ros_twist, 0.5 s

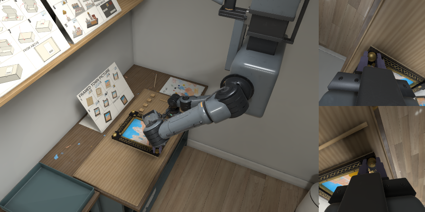R 396 -112 57, 0 0 -100, -98 22 0, 25. L 396 125 57, 0 0 -100, 93 36 0, 25. Base. Camera -35 1069 1370, 30 -67 -68, -90 -43 2

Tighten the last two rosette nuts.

right_twist: {linear: {x: -0.001, y: 0.000, z: 0.000}, angular: {x: 0.00, y: 0.00, z: -0.01}}
right_gripper: {position: 0.036}
left_twist: {linear: {x: 0.000, y: 0.000, z: 0.000}, angular: {x: 0.00, y: 0.00, z: 0.00}}
left_gripper: {position: 0.038}
cmd_vel: {linear: {x: 0.000, y: 0.000}, angular: {z: 0.000}}
